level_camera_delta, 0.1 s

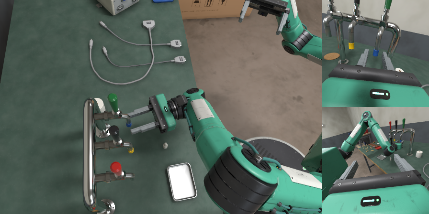R 349 569 563, -40 9 -91, -91 4 40, 110. L -43 689 264, -93 0 -36, -36 0 93, 40. Camera 875, 6 91 42, 100 -6 0

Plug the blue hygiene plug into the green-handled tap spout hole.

R500500500500500500500 L514497505500500498500
